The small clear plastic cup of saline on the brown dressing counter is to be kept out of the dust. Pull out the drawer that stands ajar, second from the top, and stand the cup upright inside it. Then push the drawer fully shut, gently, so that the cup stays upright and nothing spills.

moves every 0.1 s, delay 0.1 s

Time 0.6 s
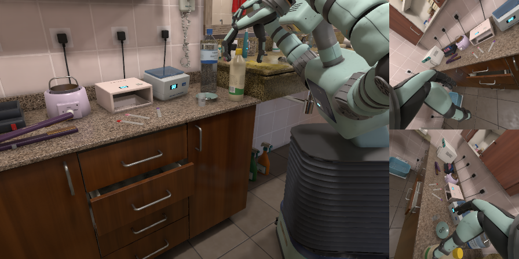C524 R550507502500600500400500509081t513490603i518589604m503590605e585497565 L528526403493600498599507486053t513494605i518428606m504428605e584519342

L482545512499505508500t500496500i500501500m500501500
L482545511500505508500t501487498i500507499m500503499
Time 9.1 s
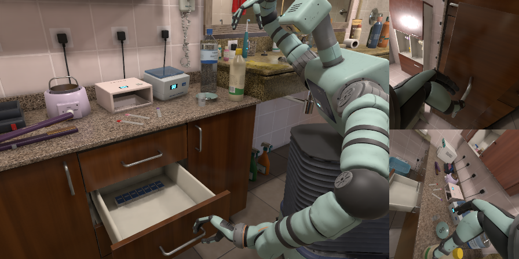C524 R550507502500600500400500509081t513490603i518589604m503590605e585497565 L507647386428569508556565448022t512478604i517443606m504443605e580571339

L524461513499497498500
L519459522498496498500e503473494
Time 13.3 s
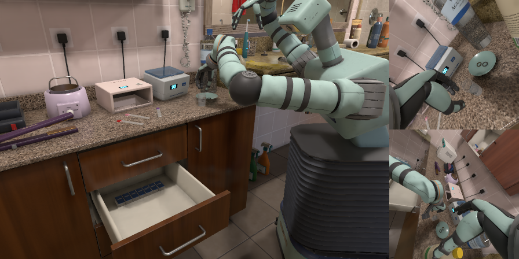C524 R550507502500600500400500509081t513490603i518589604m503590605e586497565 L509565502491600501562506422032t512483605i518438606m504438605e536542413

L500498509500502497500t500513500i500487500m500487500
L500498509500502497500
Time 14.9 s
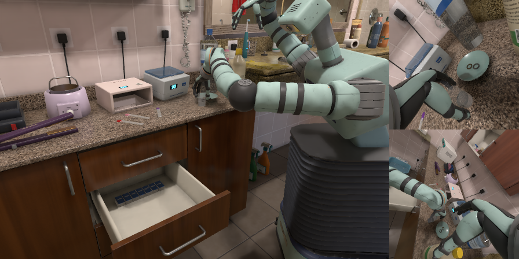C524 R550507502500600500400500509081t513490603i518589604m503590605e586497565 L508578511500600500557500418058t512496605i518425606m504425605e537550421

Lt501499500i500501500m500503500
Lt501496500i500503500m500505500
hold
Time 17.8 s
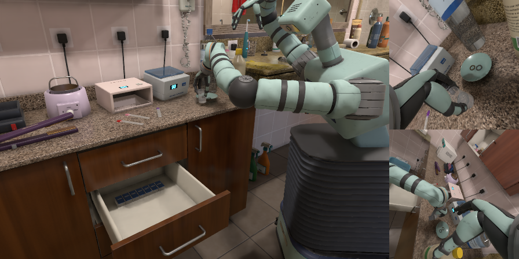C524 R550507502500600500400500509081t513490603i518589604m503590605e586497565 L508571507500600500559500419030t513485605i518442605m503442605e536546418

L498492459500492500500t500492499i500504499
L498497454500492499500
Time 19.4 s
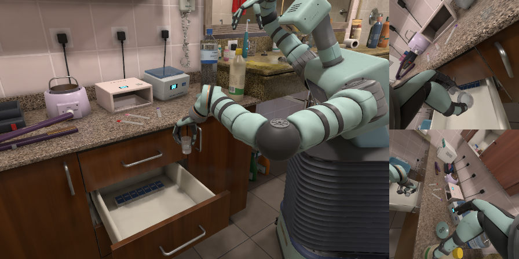C524 R550507502500600500400500509081t513490603i518589604m503590605e586497565 L489606441501600501594499465030t513484605i518442605m503442605e547562368

L483536480499492501500
L483536480499492501500
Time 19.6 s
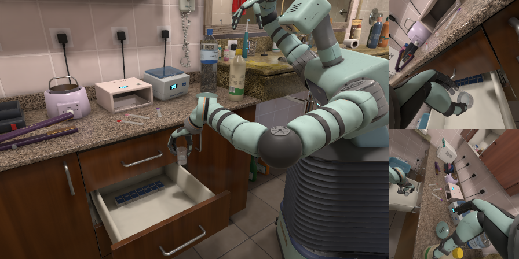C524 R550507502500600500400500509081t513490603i518589604m503590605e586497565 L485614437501600500596499471030t513484605i518442605m503442605e548566367

L483536480500492501500
L483536481500492501500
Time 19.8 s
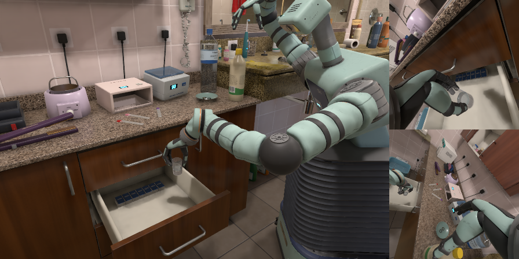C524 R550507502500600500400500509081t513490603i518589604m503590605e586497565 L480623432500600500597500477030t513484605i518442605m503442605e549570368

L483535481500492500500
L484534482500493500500
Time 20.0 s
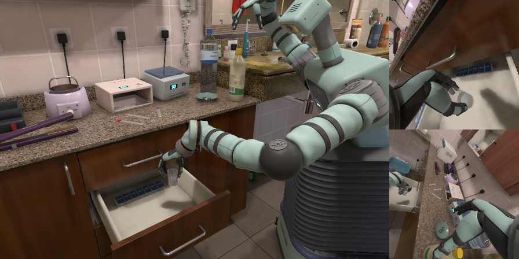C524 R550507502500600500400500509081t513490603i518589604m503590605e586497565 L476631428501600500599499483030t513484605i518442605m503442605e550574369

L486534483500494501500e500515511
L490533488500495501500
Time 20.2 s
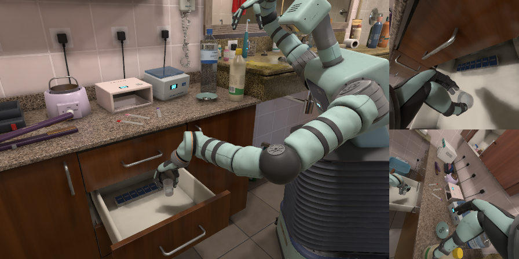C524 R550507502500600500400500509081t513490603i518589604m503590605e586497565 L474637425501600500599499486030t513484605i518442605m503442605e550577371

L494531493500497501500
L498528497
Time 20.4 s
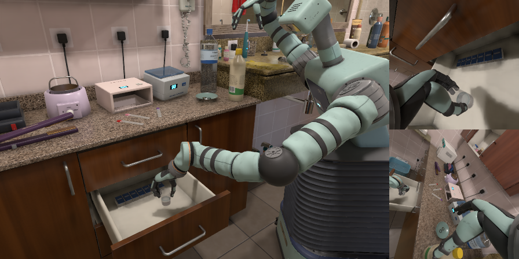C524 R550507502500600500400500509081t513490603i518589604m503590605e586497565 L472645423501600500599499489030t513484605i518442605m503442605e550580373

L500524500
L501517501
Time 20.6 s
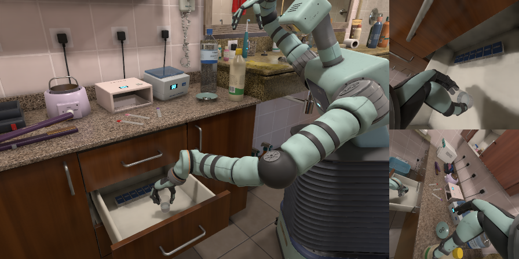C524 R550507502500600500400500509081t513490603i518589604m503590605e586497565 L472652423500600500599500489030t513484605i518442605m503442605e551583375

L501510500
hold
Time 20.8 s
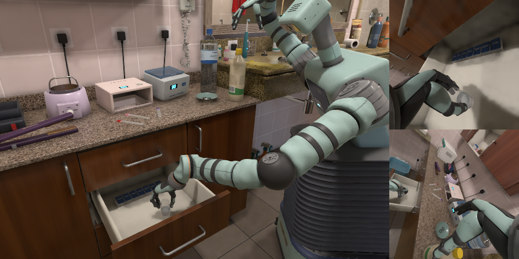C524 R550507502500600500400500509081t513490603i518589604m503590605e586497565 L472654423500600500599500489030t513484605i518442605m503442605e551585376

L501499500
hold
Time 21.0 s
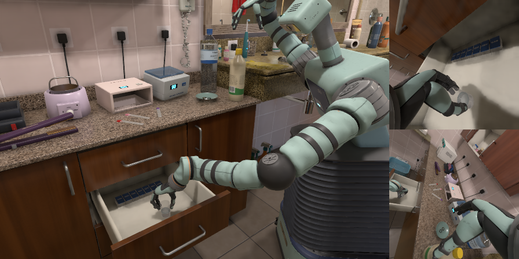C524 R550507502500600500400500509081t513490603i518589604m503590605e586497565 L472654423500600500599500489030t513484605i518442605m503442605e551585376

hold
Lt501492499i499504499m500504499
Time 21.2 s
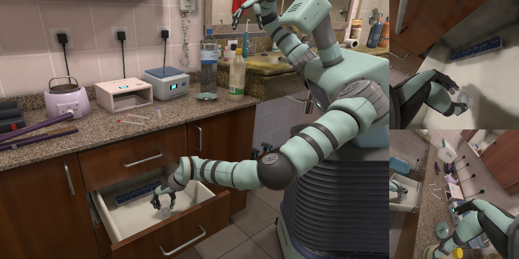C524 R550507502500600500400500509081t513490603i518589604m503590605e586497565 L472654423500600500599500489030t513484605i518442605m503442605e551585376

hold
L501497501
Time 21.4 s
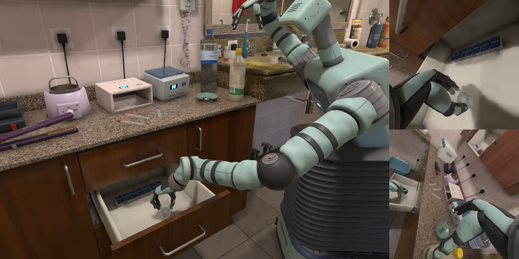C524 R550507502500600500400500509081t513490603i518589604m503590605e586497565 L472654423500600500599500489030t513485605i518442605m503442605e551585376

hold
L502497501
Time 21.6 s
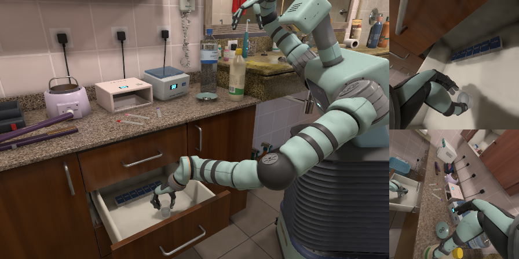C524 R550507502500600500400500509081t513490603i518589604m503590605e586497565 L472654423500600500599500489030t514485605i517442605m503442605e551585376

hold
L501498500
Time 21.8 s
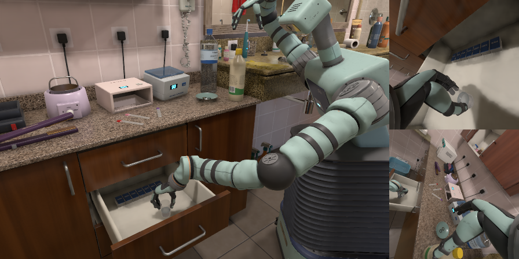C524 R550507502500600500400500509081t513490603i518589604m503590605e586497565 L472654424500600500599500489030t514485605i517442605m503442605e551585376

hold
L501499500
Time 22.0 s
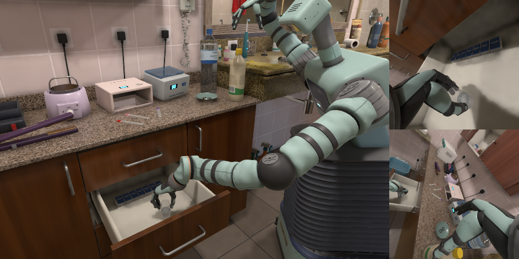C524 R550507502500600500400500509081t513490603i518589604m503590605e586497565 L472654424500600500599500489030t514485605i517442605m503442605e551585376

L501501500
L501503500
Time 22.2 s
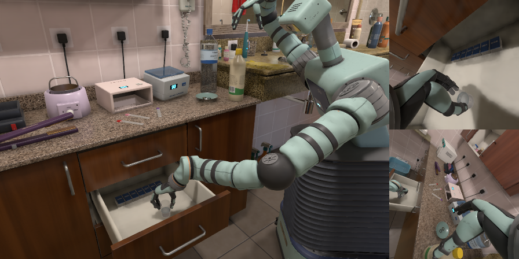C524 R550507502500600500400500509081t513490603i518589604m503590605e586497565 L472654424500600500599500489030t514485605i517442605m503442605e551585377

L501503501
L501503501
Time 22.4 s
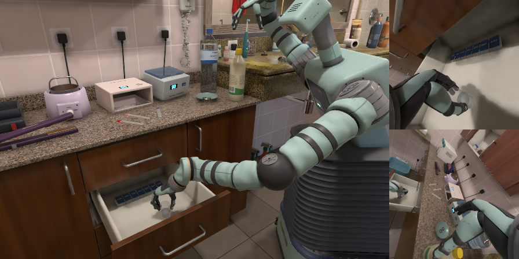C524 R550507502500600500400500509081t513490603i518589604m503590605e586497565 L472655424500600500599500489030t514485605i517442605m503442605e551586377

L501503500
L501502499
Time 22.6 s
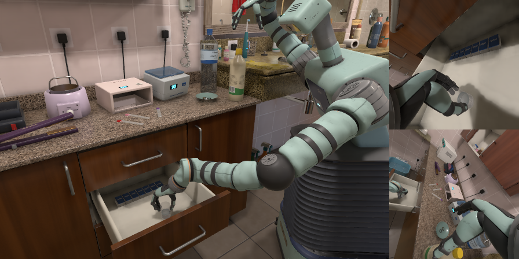C524 R550507502500600500400500509081t513490603i518589604m503590605e586497565 L472657424500600500599500489030t514485605i517442605m503442605e551587378

L501502500
L501503500
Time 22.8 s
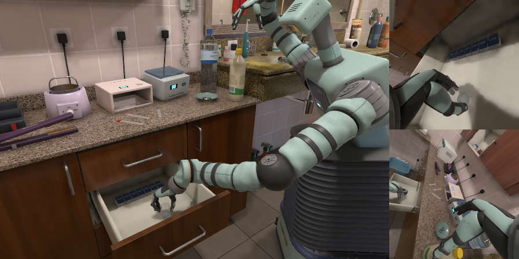C524 R550507502500600500400500509081t513490603i518589604m503590605e586497565 L472658424500600500599500489030t514485605i517442605m503442605e551587378

L502503500
L502503500
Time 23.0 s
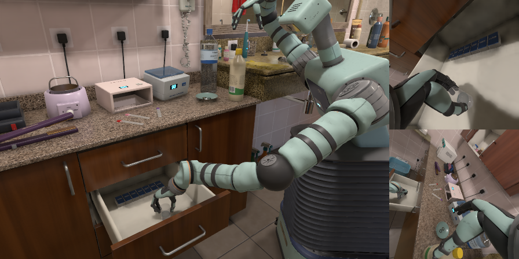C524 R550507502500600500400500509081t513490603i518589604m503590605e586497565 L472658424500600500599500489030t514485605i517442605m503442605e551587378

L501504500
L501498500t499492499
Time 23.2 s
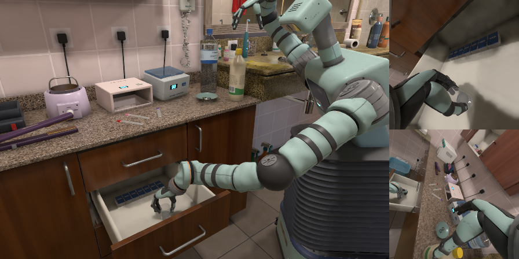C524 R551507502500600500400500509081t513490603i518589604m503590605e586497565 L472658424500600500599500489029t514485605i517442605m503442605e551588379

hold
hold
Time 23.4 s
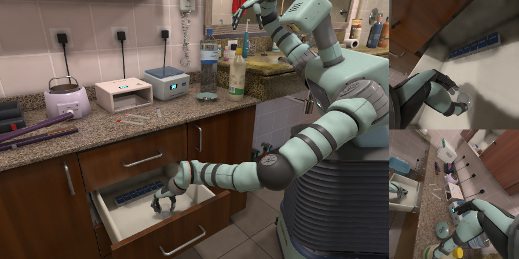C524 R550507502500600500400500509081t513490603i518589604m503590605e585497565 L472658424500600500599500489030t513485605i517442605m503442605e551587379

hold
hold
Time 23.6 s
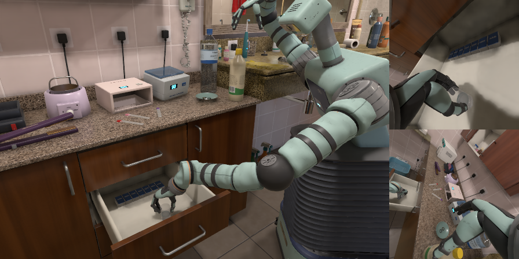C524 R550507502500600500400500509081t513490603i518589604m503590605e586497565 L472658424500600500599500489030t513485605i517442605m503442605e551587379

hold
Lt500494499i500503500m500502499
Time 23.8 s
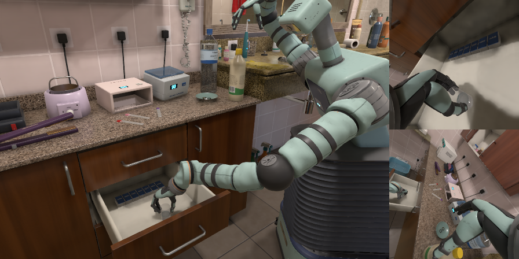C524 R550507502500600500400500509081t513490603i518589604m503590605e586497565 L472658424500600500599500489030t513485605i517442605m503442605e551587379

Lt500498500i500501500m500501500
L502499500t500501500i500499500m500499500
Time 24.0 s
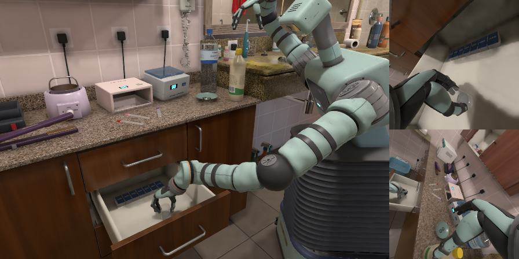C524 R550507502500600500400500509081t513490603i518589604m503590605e586497565 L472658424500600500599500489030t513485605i517442605m503442605e551587379

Lt500501500i500499500m500499500
Lt500502500i500498500m500498500
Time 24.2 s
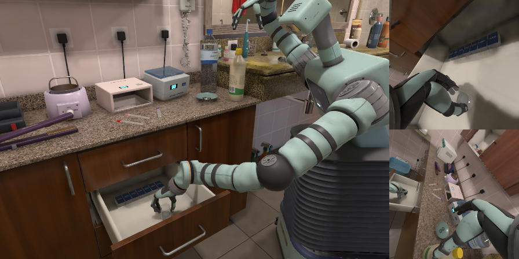C524 R550507502500600500400500509081t513490603i518589604m503590605e586497565 L472658424500600500599500489032t513486605i517441605m503441605e551588378

Lt500503500i500497500m500497500
Lt500506500i500492500m500492500
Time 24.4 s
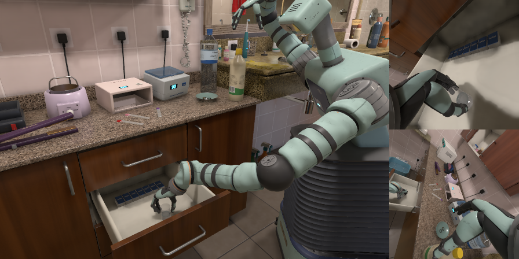C524 R550507502500600500400500509081t513490603i518589604m503590605e586497565 L472659424500600500599500489035t513487605i517440605m503440605e551588378

Lt500509500i500488500m500488500
Lt500506500i500490500m500490500
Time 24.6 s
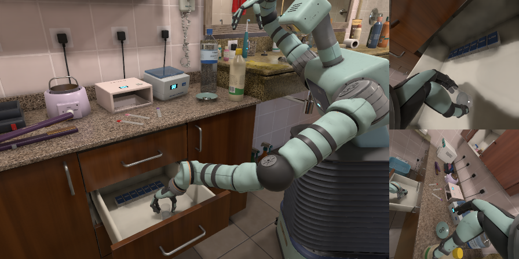C524 R550507502500600500400500509081t513490603i518589604m503590605e586497565 L472659424500600500599500489050t513493605i517431606m503431605e551588378

hold
hold
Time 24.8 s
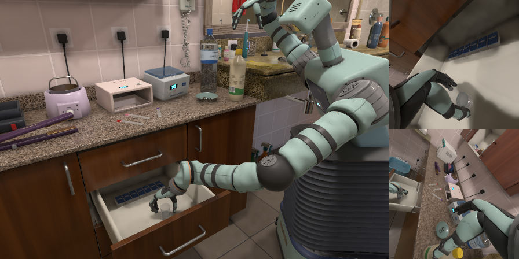C524 R550507502500600500400500509081t513490603i518589604m503590605e586497565 L472659424500600500599500489054t513495605i517428605m503428605e551588378

hold
L501496500
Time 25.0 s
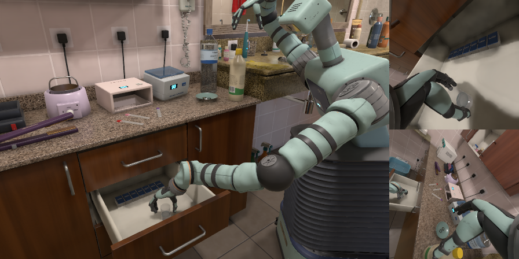C524 R550507502500600500400500509081t513490603i518589604m503590605e586497565 L472659424500600500599500489055t513495605i517428605m503428605e551588378

L501491500
L501486500
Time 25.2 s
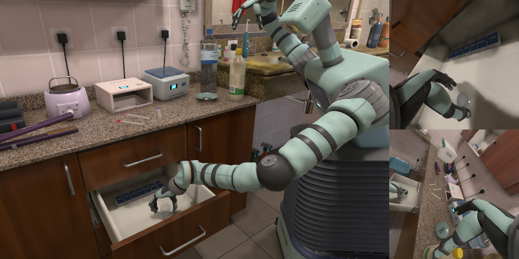C524 R550507502500600500400500509081t513490603i518589604m503590605e586497565 L472657424500600500599500489055t513495605i517428605m503428605e551587378

L501480500
L502474500
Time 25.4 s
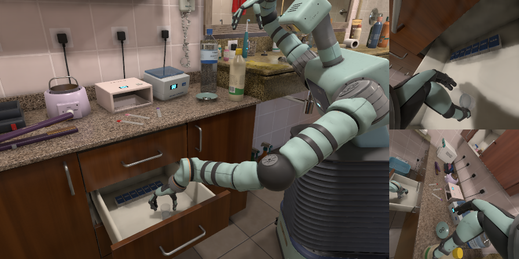C524 R550507502500600500400500509081t513490603i518589604m503590605e586497565 L472653424500600500599500489055t513495605i517428605m503428605e551585376

L506471498498499502500
L510470495497499504500
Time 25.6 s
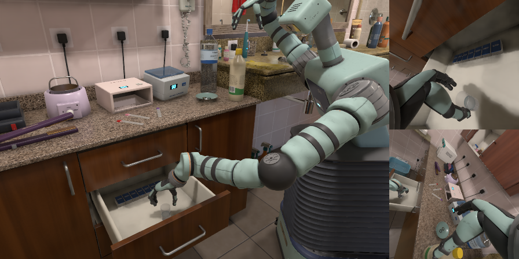C524 R550507502500600500400500509081t513490603i518589604m503590605e586497565 L473647423499600499599501489055t513495605i517428605m503428605e551583373

L513474493497500505500
L514479492496500505500
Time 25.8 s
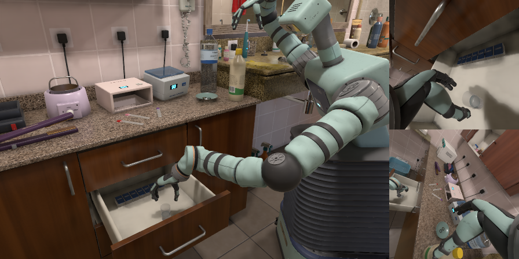C524 R550507502500600500400500509081t513490603i518589604m503590605e586497565 L476641422495600497599505489055t513495605i517428605m503428605e553581369

L511485494497500504500
L507490497498500502500
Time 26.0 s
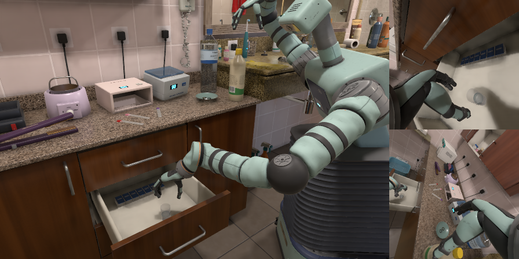C524 R550507502500600500400500509081t513490603i518589604m503590605e586497565 L478638420491599494599508489055t513495605i517428605m503428605e554580366

L504494499
hold
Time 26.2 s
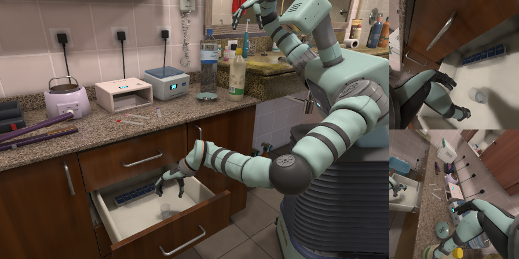C524 R550507502500600500400500509081t513490603i518589604m503590605e586497565 L479637420491599493599509489055t513495605i517428605m503428605e555580365

hold
hold
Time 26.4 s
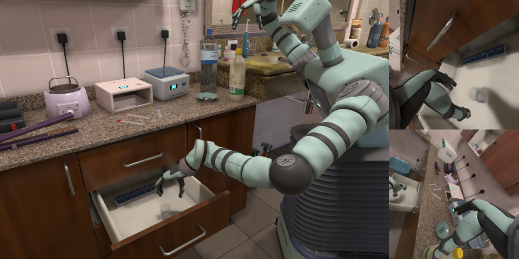C524 R550507502500600500400500509081t513490603i518589604m503590605e586497565 L479637420491599493599508489055t513495605i517428605m503428605e555580365

hold
L506494497499500502500t500497500i500503500m500503500
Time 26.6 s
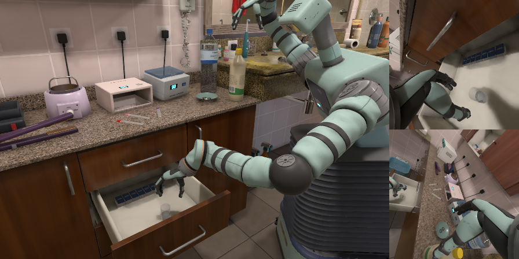C524 R550507502500600500400500509081t513490603i518589604m503590605e586497565 L479637420490599493599509489055t513495605i517428605m503428605e555580365

L511488493497500505500t500492500i500509500m500509500e505495491
L518482489495500508500t500489500i500512500m500512500e509492484
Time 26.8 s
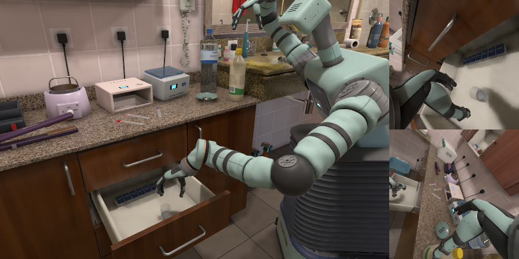C524 R550507502500600500400500509081t513490603i518589604m503590605e586497565 L481635418487599491599512489048t513492605i517431605m503431605e556578362

L524478485494500510500t499489500i500512500m500512500
L529475480494502512500t500490500i500506500m500505500
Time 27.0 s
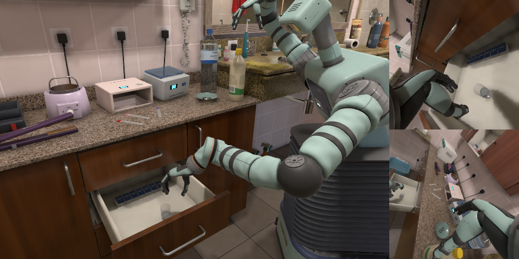C524 R550507502500600500400500509081t513490603i518589604m503590605e586497565 L485630415479597487597519488033t513485605i517439606m503439605e559576357

L533475476494503514500t500496500i500505500m500504500
L534481472494504515500t500496500
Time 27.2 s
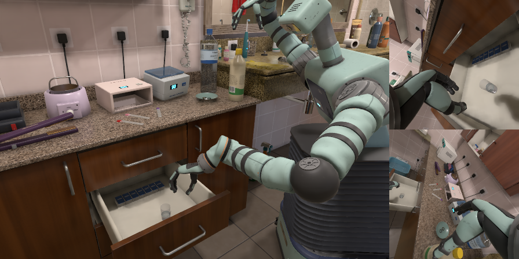C524 R550507502500600500400500509081t513490603i518589604m503590605e586497565 L492625409469594483595529485026t513481605i517442606m503441605e566573350

L533490471495505515500t500497499i500503499
L530500470496507515500t500493499i500505499m500503500e532485475
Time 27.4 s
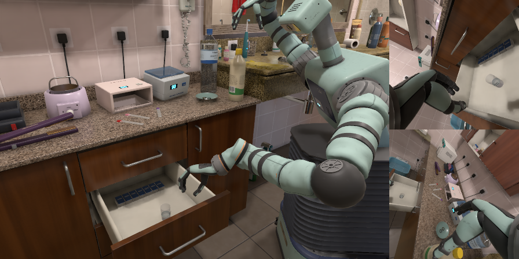C524 R550507502500600500400500509081t513490603i518589604m503590605e586497565 L499622403458589481590539480023t513479605i517444605m503443605e573570343

L527509469497508515500t500499500i500499500m500501500e531486479
L523517471498510513500
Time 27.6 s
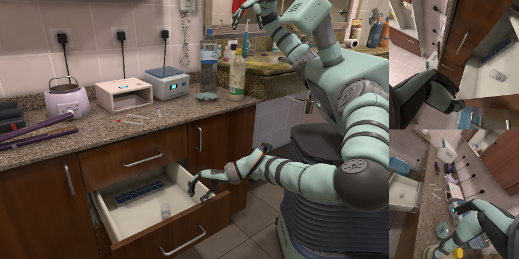C524 R550507502500600500400500509081t513490603i518589604m503590605e586497565 L504624396446583482583549474018t513476604i517446605m503444605e580567338

L519523473499513511500
L513528477500514510500i500499500
